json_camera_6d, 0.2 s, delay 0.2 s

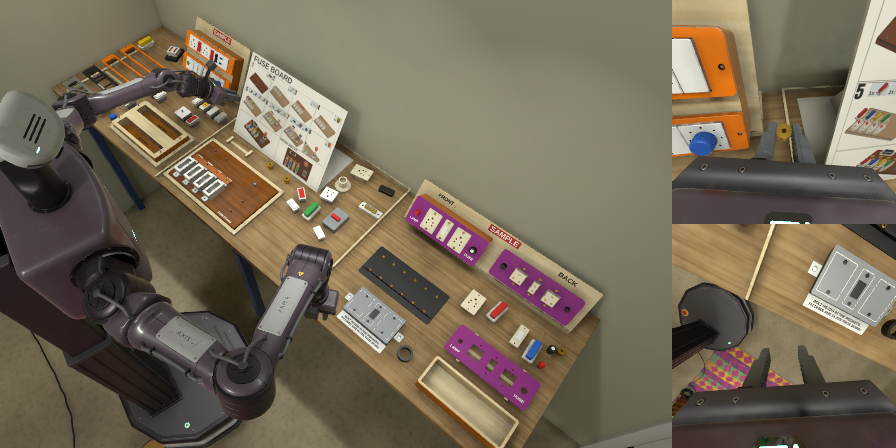R -52 232 1198, -1 53 85, 98 16 -9, 37. L -367 -466 1687, 60 -5 80, 61 67 -42, 20. Base. Camera 1270, 0 -53 -85
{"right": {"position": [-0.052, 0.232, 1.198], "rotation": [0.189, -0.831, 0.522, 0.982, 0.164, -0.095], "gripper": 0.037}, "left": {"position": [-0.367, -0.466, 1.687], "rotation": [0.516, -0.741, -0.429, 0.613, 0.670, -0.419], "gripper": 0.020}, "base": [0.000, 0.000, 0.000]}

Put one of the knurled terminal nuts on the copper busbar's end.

{"right": {"position": [-0.053, 0.232, 1.197], "rotation": [0.189, -0.832, 0.521, 0.982, 0.163, -0.096], "gripper": 0.037}, "left": {"position": [-0.426, -0.402, 1.636], "rotation": [0.374, -0.856, -0.357, 0.819, 0.486, -0.304], "gripper": 0.000}, "base": [0.000, 0.000, 0.000]}
